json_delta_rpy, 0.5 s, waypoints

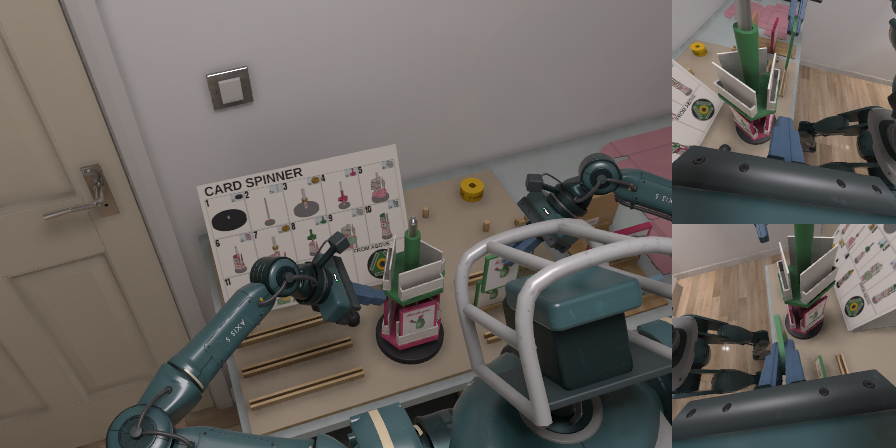R 388 -134 263, -3 71 -71, 100 4 0, 6. L 376 119 267, 1 -79 -61, -100 0 -2, 0. Base. Camera -299 335 1202, 67 -15 -73, -29 -96 -6

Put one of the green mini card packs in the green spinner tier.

{"right": {"position": {"x": 6.6, "y": 109.3, "z": 69.9}, "rotation": {"roll": 0.2, "pitch": 0.1, "yaw": 1.1}, "grip": 0.04}, "left": {"position": {"x": 0.0, "y": 0.0, "z": -0.1}}}
